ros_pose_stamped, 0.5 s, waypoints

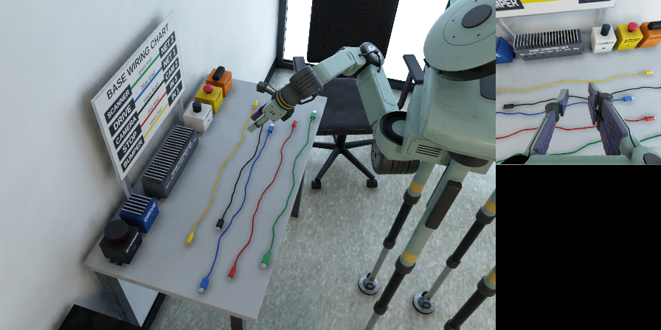R 645 -19 201, 58 -6 -81, -12 -99 -1, 34. Base. Camera 350 918 1093, 22 -63 -74, -95 -32 0
pose: {position: {x: 0.6450, y: -0.0191, z: 0.2006}, orientation: {x: 0.950, y: -0.058, z: 0.307, w: 0.013}}
gripper: {position: 0.0336}
base: {forward: 0.0000, left: 0.0000, turn_left: 0.000}

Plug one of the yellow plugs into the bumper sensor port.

pose: {position: {x: 0.6878, y: -0.1442, z: 0.1563}, orientation: {x: 0.903, y: -0.347, z: 0.236, w: 0.090}}
base: {forward: 0.0001, left: -0.0002, turn_left: 0.000}
